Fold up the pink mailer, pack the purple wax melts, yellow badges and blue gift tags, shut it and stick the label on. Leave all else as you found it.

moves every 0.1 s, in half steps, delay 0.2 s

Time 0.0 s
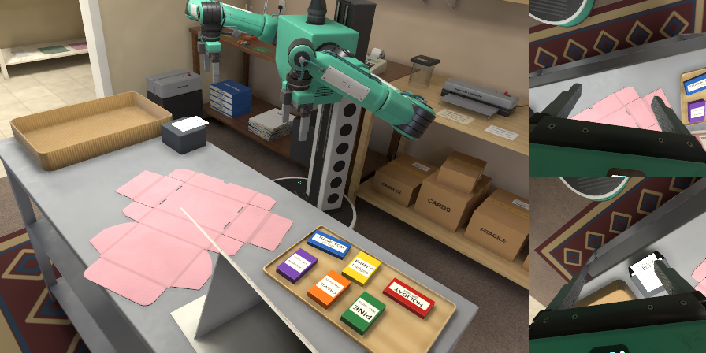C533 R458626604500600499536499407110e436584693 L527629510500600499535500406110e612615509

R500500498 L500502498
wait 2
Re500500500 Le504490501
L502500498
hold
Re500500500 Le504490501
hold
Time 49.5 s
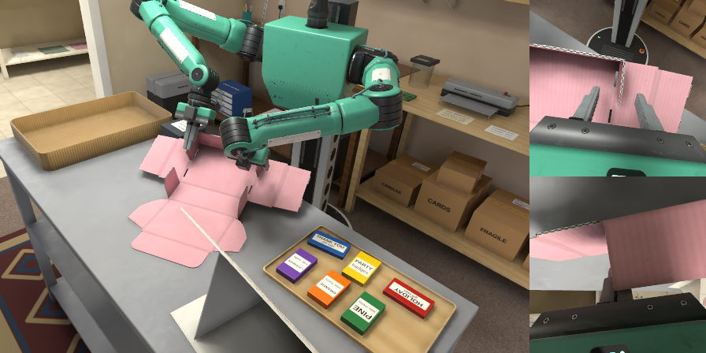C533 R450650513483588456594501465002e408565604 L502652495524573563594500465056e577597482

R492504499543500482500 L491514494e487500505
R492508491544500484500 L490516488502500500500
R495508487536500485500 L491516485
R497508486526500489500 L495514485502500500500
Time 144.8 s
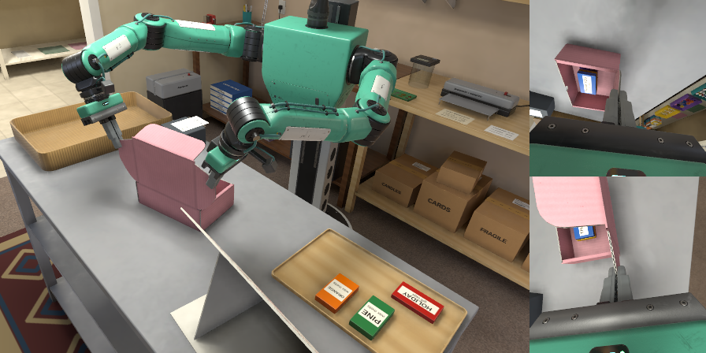C533 R410636485537590477448500415002e409586588 L476637445462590523449501414002e571608483

R508506509502530500500e484480535 L504504509500468500500
R515506514502550500500 L506504521500448500500
R520506519502568500500 L507506527500434500500
R526508518500578500500 L502506532498424500500e557506489
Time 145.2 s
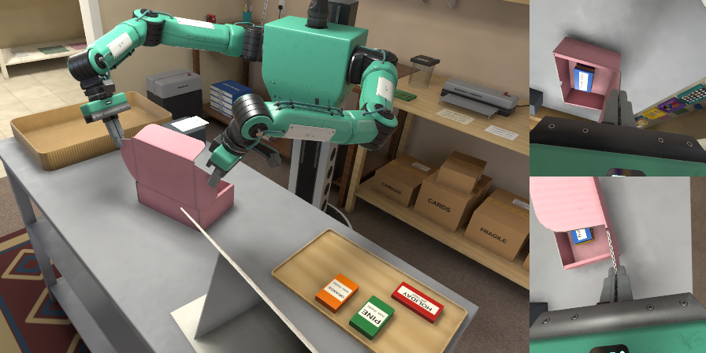C533 R411636487533590471435500424002e407584592 L477637447459590516465501406002e576610482

R530508517500582502500 L498506535498420500500
R533508512498580502500 L494508534498422502500
R532510508498578502500e531420502 L492508532497424505500
R530512507494572501500e543416488 L489510530493430507500
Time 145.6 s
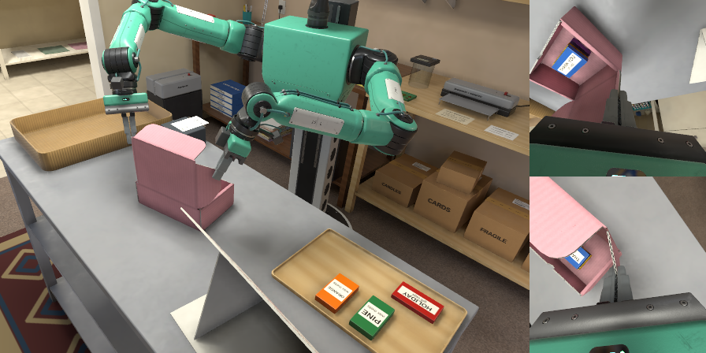C533 R418636491508589455402498479002e405570606 L478637456456589486528499404002e589612480

R527514505490566502500e545428481 L489512528492436510500
R528516507486562503500e530464478 L489514527490440512500
R526522507483558505500e507504480 L491518526485444519500
R526526509475556507500e486540480 L493522528482446524500
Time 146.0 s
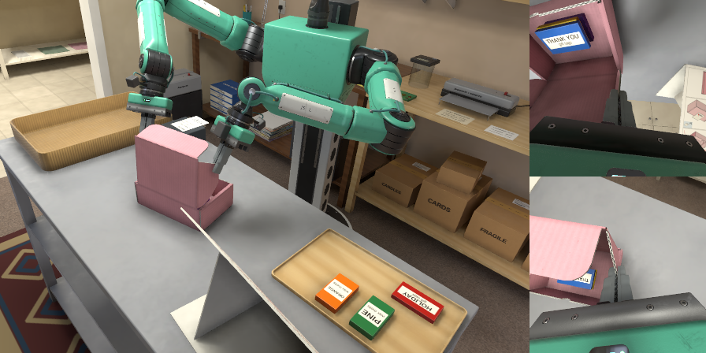C533 R426637493482584448404497528002e413555603 L476638463463584460571498429002e585612480

R524528510471548505500e474564482 L497524527478454526500
R518530511469538508500e470578483 L500526522477464527500
R510530512470522512500e474570491 L505528517474480523500
R505532515470506516500 L510530512471496520500
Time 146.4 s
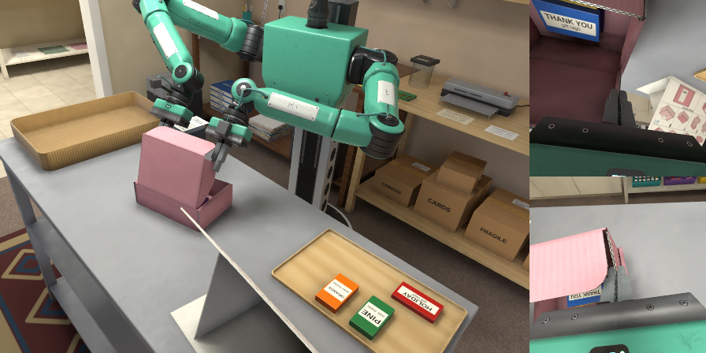C533 R432641495462571441417502556002e411563601 L475642469466571438589503454002e582616481

R499530514475496519500 L516528507470506514500
R496526513481490520516 L515526503473510509500
R494516509490492514500 L510518500483508505500
R497506507 L504510499492504501500
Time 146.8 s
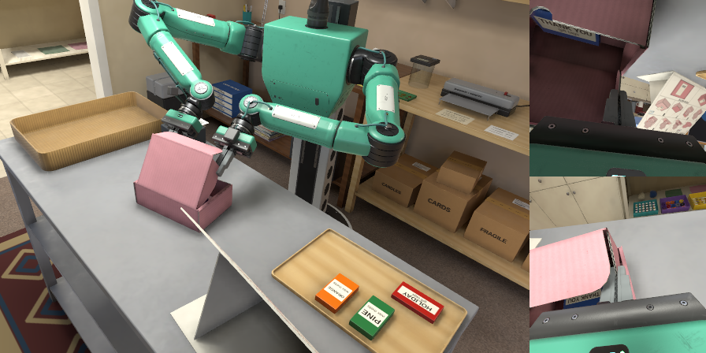C533 R434647498454551427417504556003e406576600 L477647473458551425589504454002e585622482

R512488522e500488510 L502504498
R532470549e498476523
R513462559500498500500e484490554
R470470548504496499500e465514588
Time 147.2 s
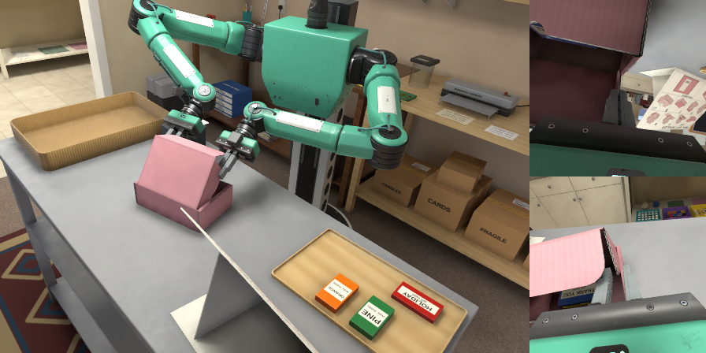C533 R437645505454547425416502554018e404576604 L478649472456546423587502451002e588624481

R447472522514480499500e471500605 L498504498
R454466494528456499500e490462600
R470458479535442500500e510434575
R485458472530446498500e522424541
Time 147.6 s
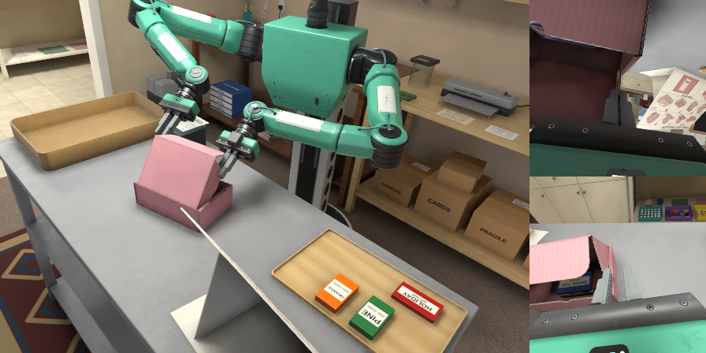C533 R430639512462553424410498544018e399576619 L478649473456547423587502452002e588624481

R495464472526454497500e522442510
R499468472524458498500e511474496
R501470471524458500505e498510488
R517474470528452499500e488542468
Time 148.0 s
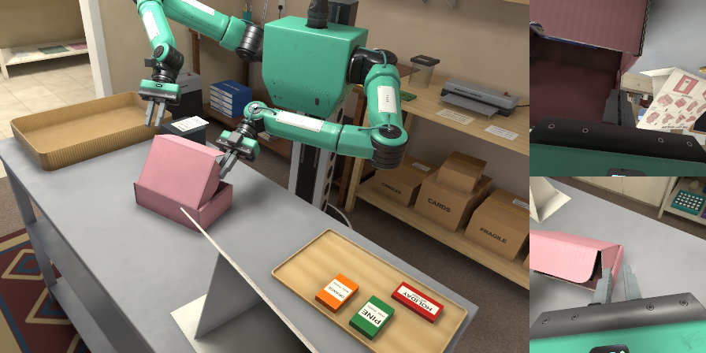C533 R426628505494571429400494502018e403562628 L478649472456547423587502451002e588624481

R535474469532444498500e489550443
R547474467536436497521e505534416
R558480463542426498500
R567488457544420498522
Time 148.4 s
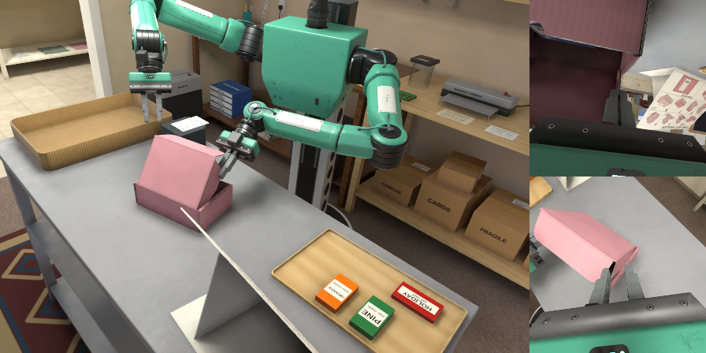C533 R432622499518585451407498463043e402570616 L478649473456547423587502452002e588624481

R570502450546418497500
R563520454544424498500
R548544463532442498500
R530558476520464500500
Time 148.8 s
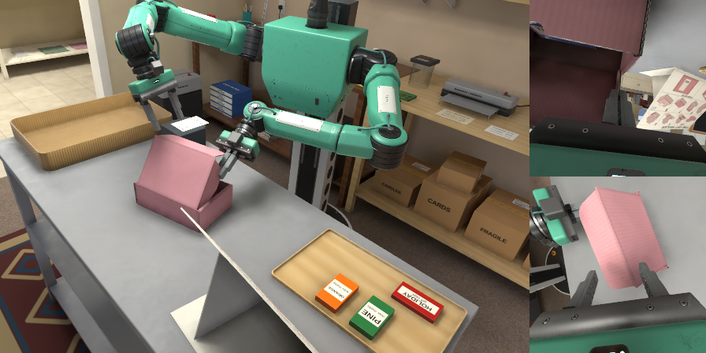C533 R445621491535593493438517423065e412572591 L478649473456547423587502452002e588624481

R510556490
R501542496
R496524499500500500500
hold
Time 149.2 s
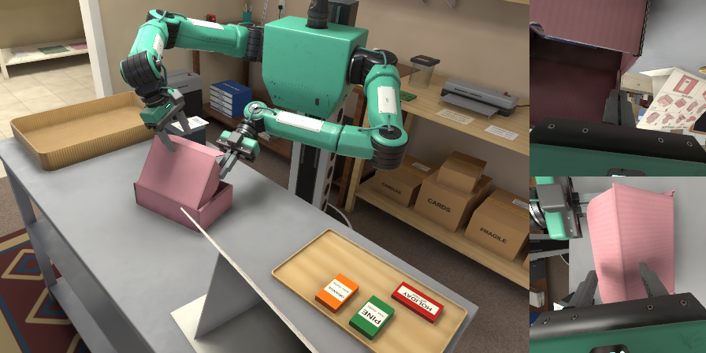C533 R451633487535593513457528414065e424580572 L478649473456547423587502451002e588624481

hold
hold
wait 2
R500502498
L502502498
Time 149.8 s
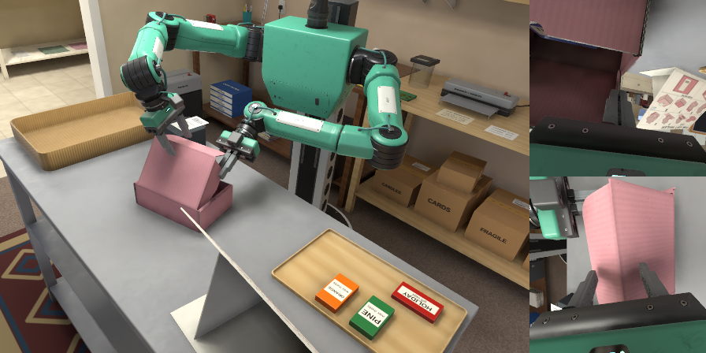C533 R450634487535593513457528414065e423581572 L478649472456547423587502451002e588624481

hold
hold
R501508496 L500502502500500502516
R505514493500498500500 L503500506
R506516491 L510492519
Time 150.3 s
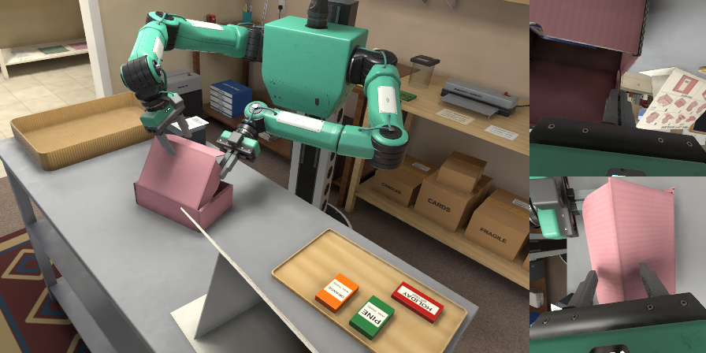C533 R451634487535593513457528414065e424581571 L478649473456546423587502451008e588624481

R507516493500496500500 L518482529e506490497
R506514497498498500500 L521478535e502486498
R504510501496500501500 L522480530502506498509e513484495
R502510502496502503500 L531492504503528485500e567472488
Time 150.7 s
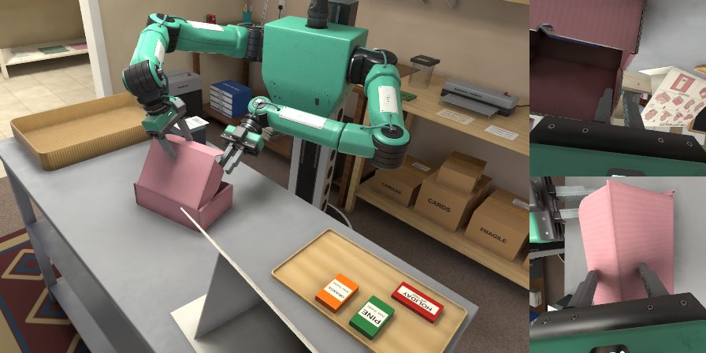C533 R452636486534593513458527413066e424582570 L482645479456546423587503451018e589622481

R502510502496502503500e492490512 L542502476505554473510e619458486
R502510502496502503500 L539514460510572466500e635442493
R502508502496500503500 L525522457511580463509e610438502
R500510502496500501500 L506526458510576466500e564428502
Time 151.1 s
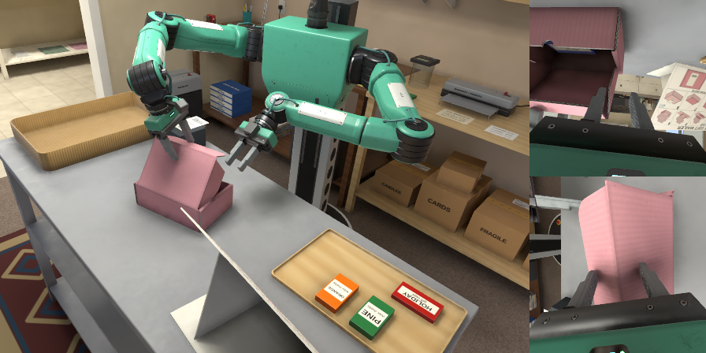C533 R453637486532594509457523413066e422580573 L489645477441558443565492424037e609614479

R500510502496502501500 L493526461509568470500
R498510502 L487526464509562470504
R498506502498500502500 L482524469509564470500
R500506502496500503500 L478528478509564472500
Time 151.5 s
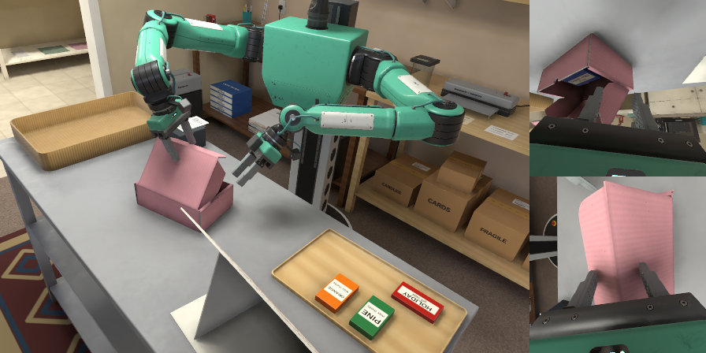C533 R453638487531595506456520413066e421580575 L489650468437575481516488402050e615602479

R500508502496502501500 L471530485509566470500
R500508502496502501500 L462532495507566470500
R500510502494502503497 L456536504507562472500
R501516504487504508500 L467542506505536483500
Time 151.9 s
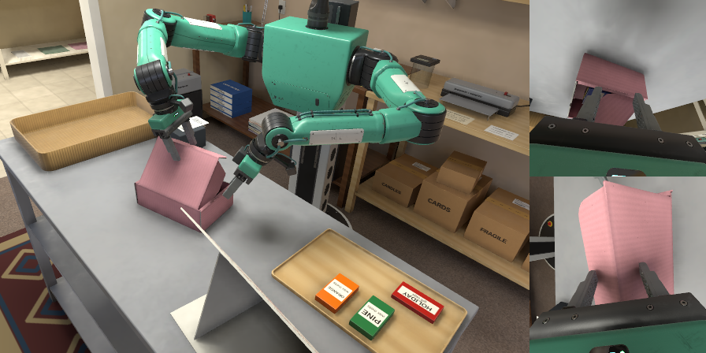C533 R453639487530595503455517412066e420580576 L485655464451586509472494404050e604603478

R501522504482506512495 L483540505501512496500
R501526504476508515500 L496526501
R500530500470508516496
R498532498472508515500e483482532
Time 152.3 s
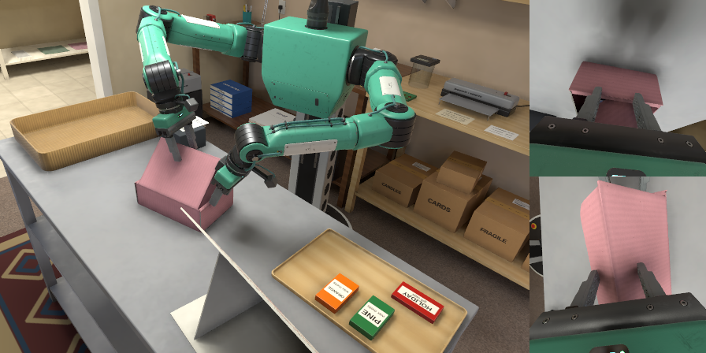C533 R454642488521597488450500413060e416577582 L479661466462590522451500413050e587608479

R495530497474508515496
R497526496478508514497
R498526498480506512500
R498526498482506512497
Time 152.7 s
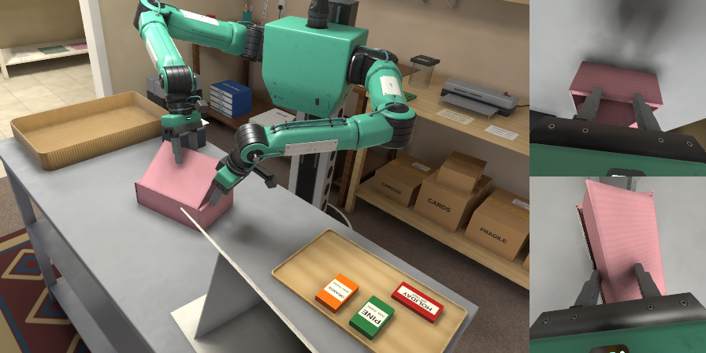C533 R454647489509594468447478418053e413574588 L479661466462590522451500413050e587608479

R498524500483506509500
R500526502485506509500
R501526506493504505516
R506524511517496491500
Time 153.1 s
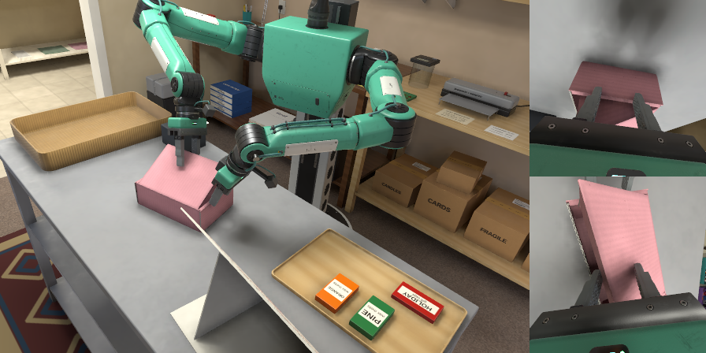C533 R454651489500589455446462424051e412572590 L479661466462590522451500413050e587608479

R511522516539490479521 L500510498
R509522515544488475500 L504496497
R508524511538488477500 L513474494e514476497
R505524507529492480500e503524485 L537442489e536460495
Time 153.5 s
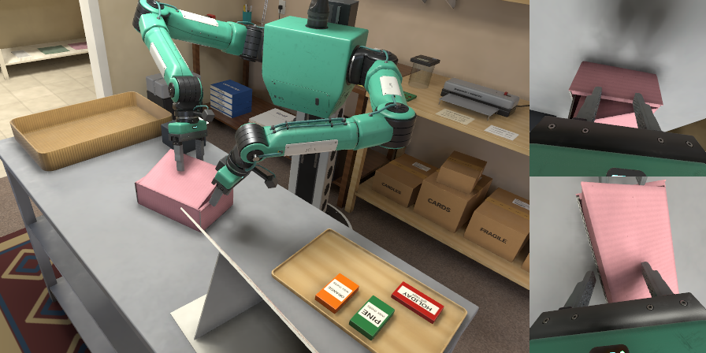C533 R456655492510595470447480418072e412575589 L479661466462590522451500413050e587608479

R503522504522494486500e510522476 L558424497
R502518502513496494500e507518482 L564438537
R502508500e502510491 L557460577498502502497
R502490498 L547476599496508509500
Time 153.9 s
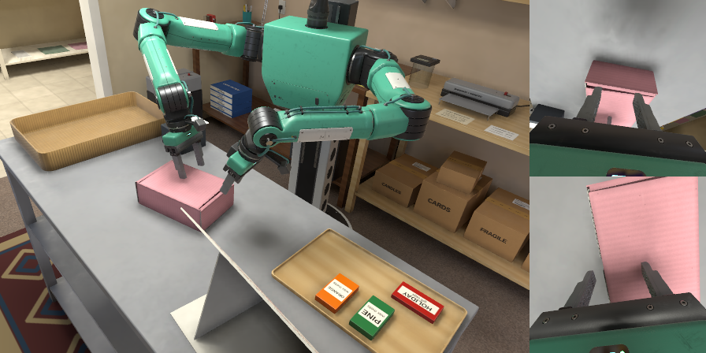C533 R456659494522597489451502413072e413581584 L488649466462590521451500413050e595601478

R497472496 L538482607495512517500
R482454491 L523488612494514521500
R463450487502500500471 L503490613492514522500e533498504
R443464480499500496500 L476494612492514522500
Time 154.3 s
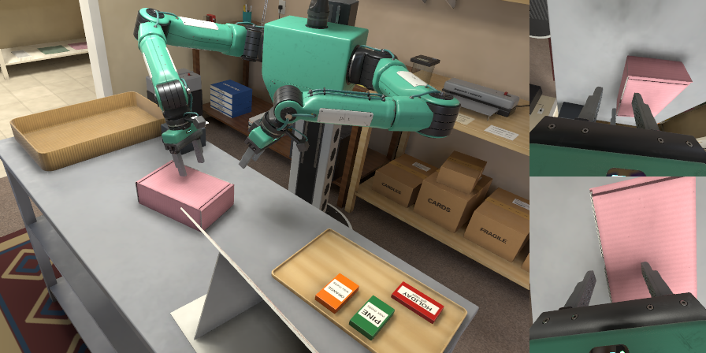C533 R456655494523597490451503413072e413581584 L497643487456587520446492416047e612598479

R430484476495500495460 L455498608490514522497
R424498473493500495471 L446500604490512522500
R423498472493500495478 L444498602490512522500
R426498473495502493500 L444498602490512522500e431498499
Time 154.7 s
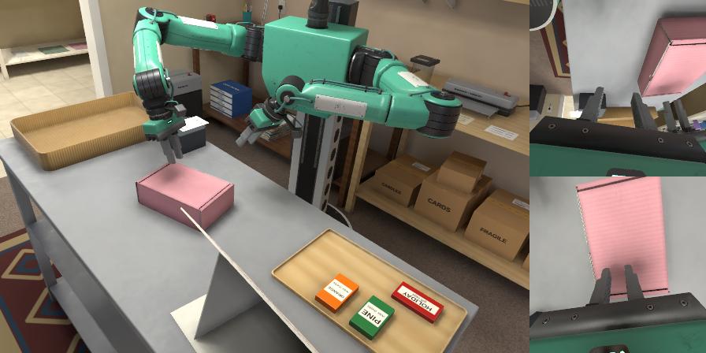C533 R443648490525596488451502413014e412581585 L491641512444580518441476423044e613599479

R430500474495502493500e499514496 L444500602488512523500
R441500478495500497500 L444500602488510523500
R460500483496500499500 L444498602488510523500
R480504491 L444498602488510523500
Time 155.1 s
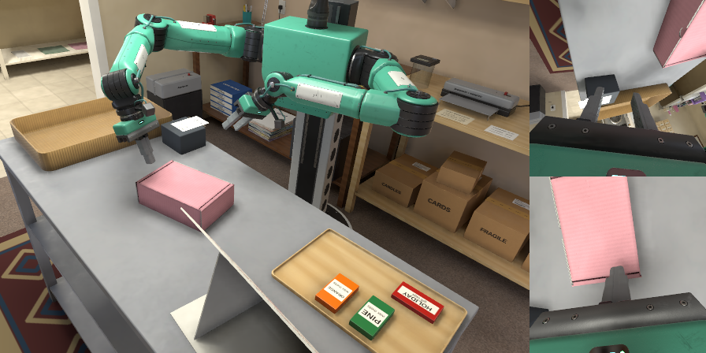C533 R428647484529594484450501413000e411586585 L479640534432572517440459431044e598598478

R493502495 L443498600486510523500
L445498600486510521500
L445498600486508521500
L443498600486508523500
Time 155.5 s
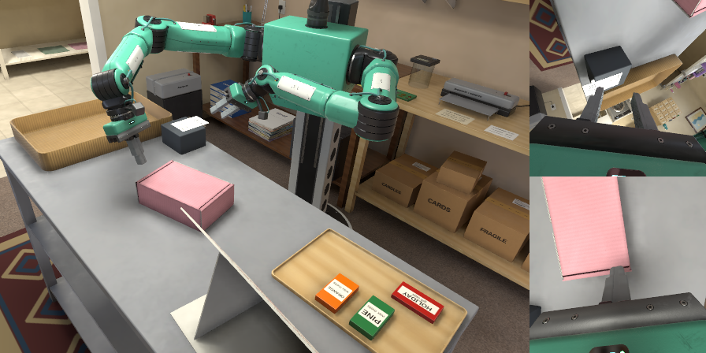C533 R424647483530594483450500413000e412587584 L465639560422560515443442442044e570606483

L449506599486508521500
L464532592490504514500
L482554577496502509500
R502502498 L499560547
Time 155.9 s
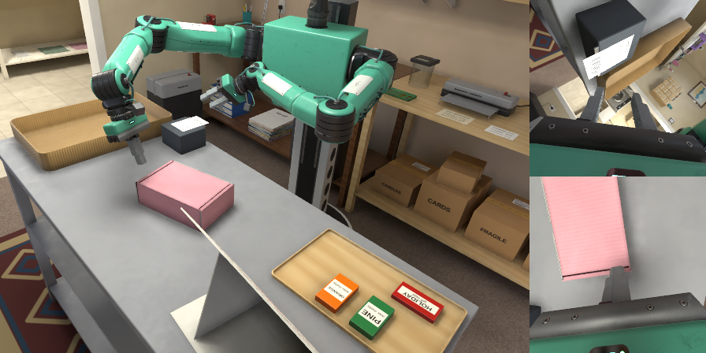C533 R424647483530594483450500413000e412587584 L455642582415551514450429451044e548615495

L510552519
L509530504500500500500
L504512499
hold
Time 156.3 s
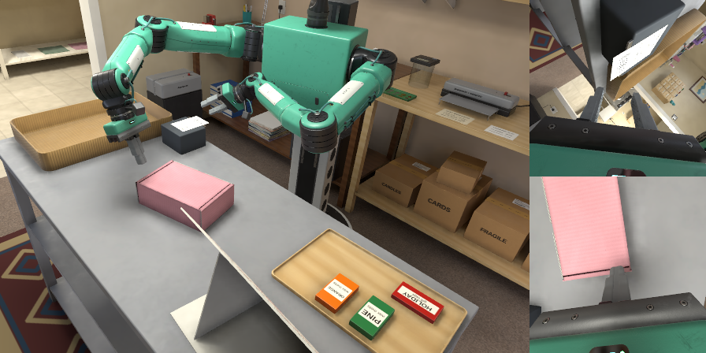C533 R424647483530594483450500413000e412587584 L455652589414549514451427452044e545625499

hold
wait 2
R501502496 L501500496
R503500495
L499500496
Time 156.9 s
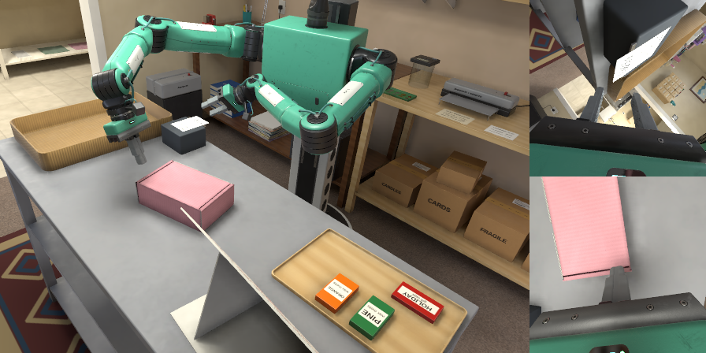C533 R424647483530594483450500413000e412587584 L455652589414549514451427452044e545625499

hold
hold
hold
L497512494
L492524491e502506500
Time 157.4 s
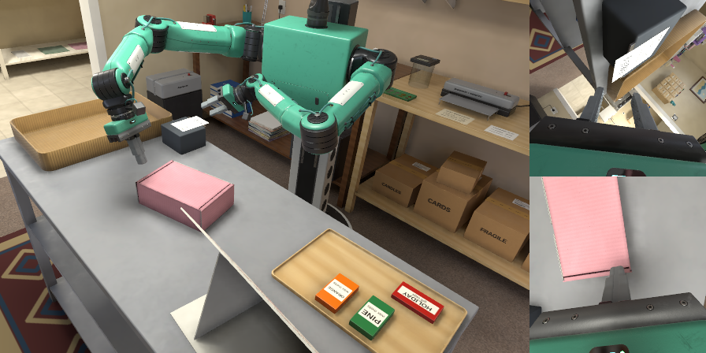C533 R424646483530594483450500413000e412586584 L455652588414549514451427452044e545625499

L485534483
L477534476
L475524474
L480508477500500500460
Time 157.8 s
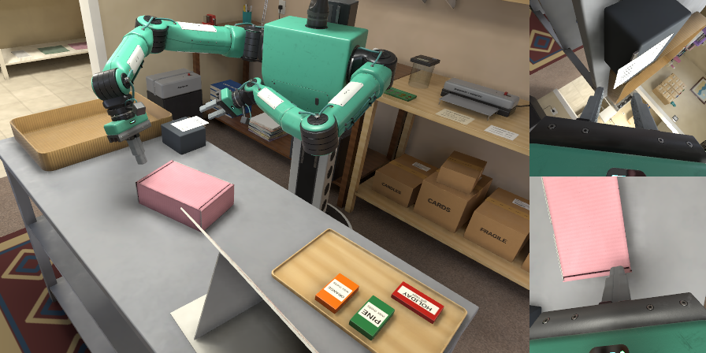C533 R424647483530594483450500413000e412587584 L453656587414549514451427452044e546627499

L487496486500500500460
L495490493500500500467
L497486494
L502498498
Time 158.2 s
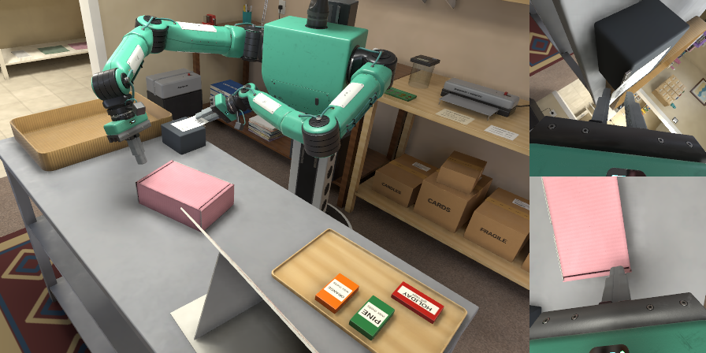C533 R424646483530594483450500413000e412587584 L449659583414549514451427452012e547627498

L499484496
L497468494
L495452493
L492440487e495442493
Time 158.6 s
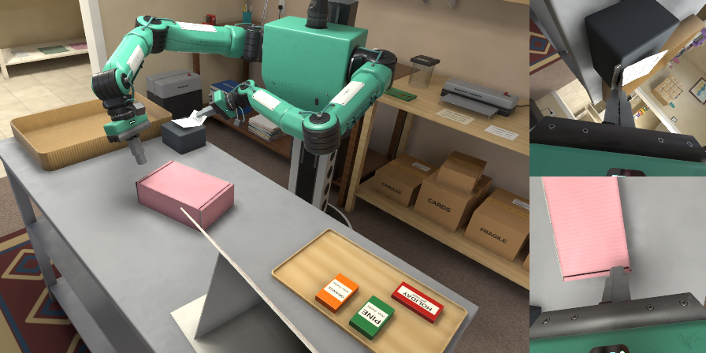C533 R424647483530594483450500413000e412587584 L448654582414549513451427452000e546623497

L490420481
L492410469
L497428438500498500500
L501458406500494500500
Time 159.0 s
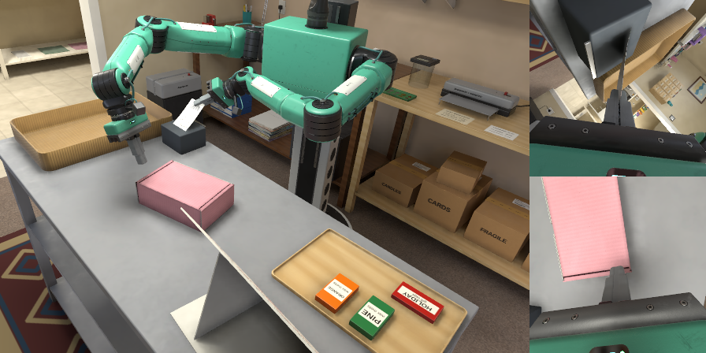C533 R424647483530594483450500413000e412587584 L446638579414549514451427452000e547608495

L503480387502492500500
L505492385502490500500e571482464
L507498385502488500500e566484471
L507500385502488500500
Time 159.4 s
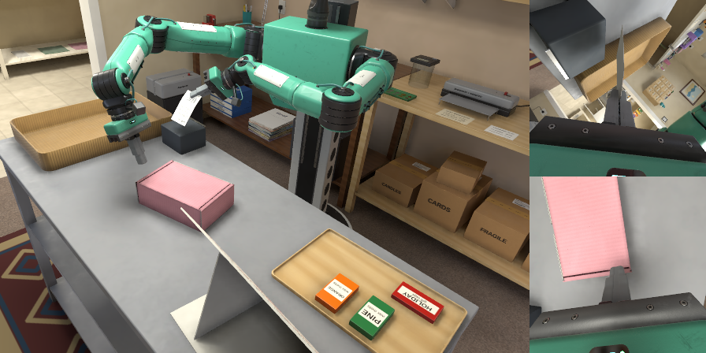C533 R424646483530594483450500413000e412587584 L446630562414549511452428450000e557603489

L505502383502488498500
L505504383500488498500
L505508385500488500500
L505514387502490500500
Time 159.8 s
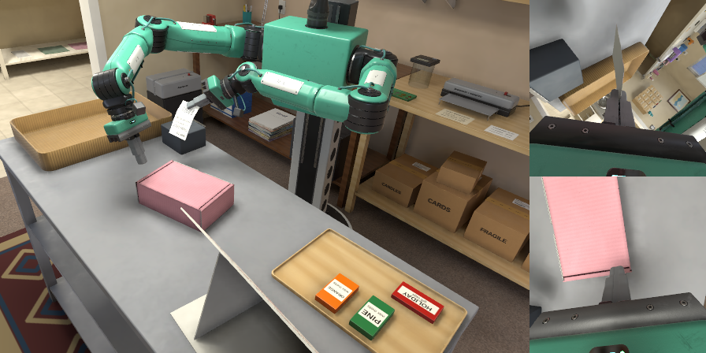C533 R424646483529594483450500413000e412587584 L448629534414550503457429445000e574600482

L505516387502490500500e543494490
L503516387502488500500e533488494
L503518387502490498500e531494494
L506520389502492498500e528496497
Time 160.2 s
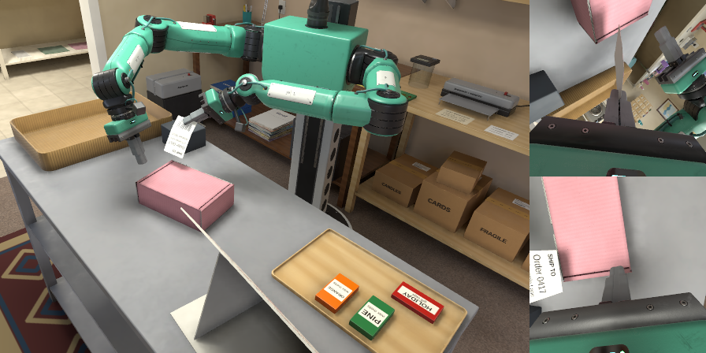C533 R424646483530594483450500413000e412586584 L449631513414550497461429441000e582599480

L504510410e520490496
L502510436e510494498
L500504467e502494500
L502510487500498500500e500502500
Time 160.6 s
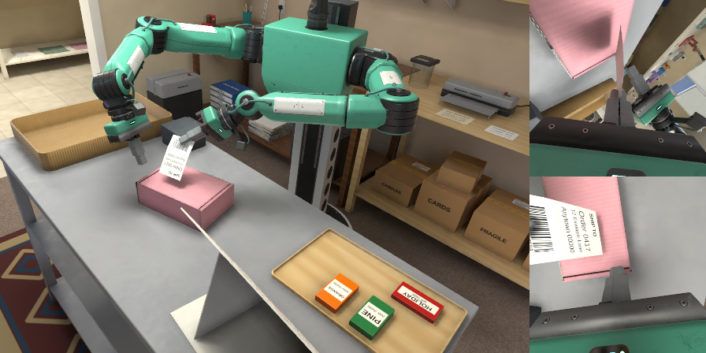C533 R424647483530594483450500413000e412587584 L450635490414551493464430438000e588598479

L499502496
hold
hold
hold
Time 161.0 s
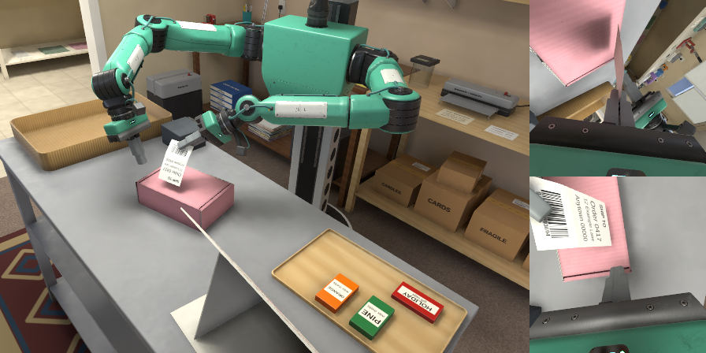C533 R424646483530594483450500413000e412586584 L450635486414551492464430438000e588597479

L498504500
hold
L500504500
hold
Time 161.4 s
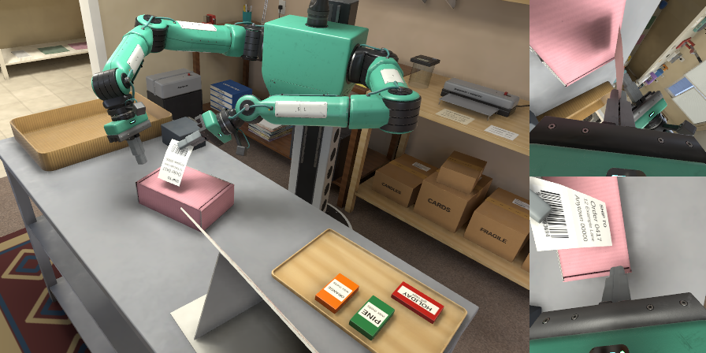C533 R424646483530594483450500413000e412586584 L450635487414551492464430438000e588597479

hold
hold
L498516498
L498530498
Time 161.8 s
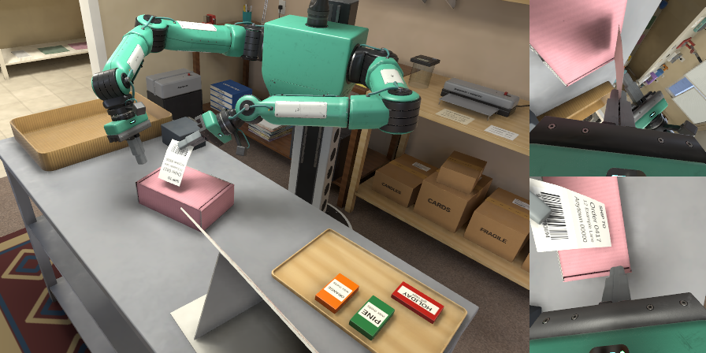C533 R424646483529594483450500413000e412586584 L450635487414551492464430438000e588597479

L498532498
L500528500
L506528509
R502504498 L512534518
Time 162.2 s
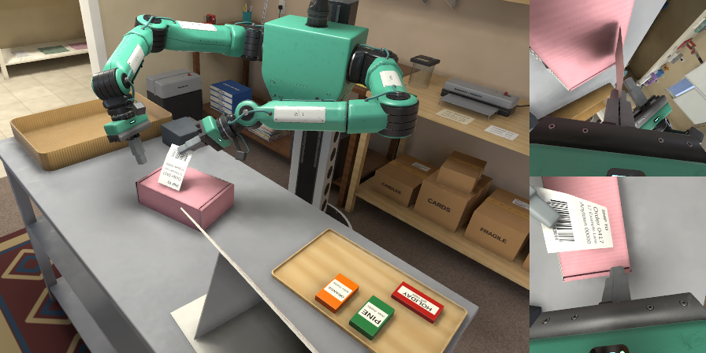C533 R424646483530594483450500413000e412586584 L450640487414551492464430438000e588601479

R513506492 L514542522
R528510485 L514546520
R547516479 L513548518
R560522475 L511546514
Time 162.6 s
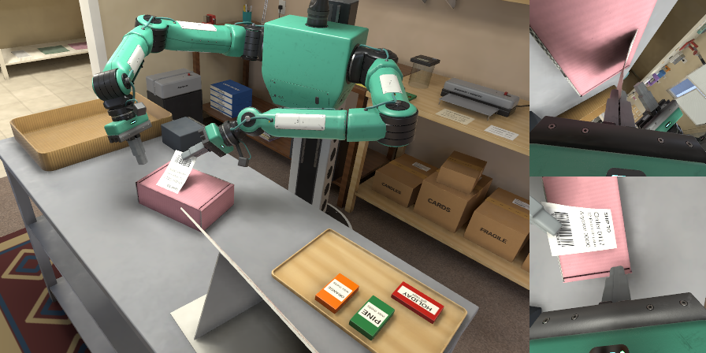C533 R426647482530594483450500413000e413586583 L452648491414551492464430438000e590609479

R562528472500502500500 L506536509
R554534474 L503524504
R537536481 L500514502
R520536488
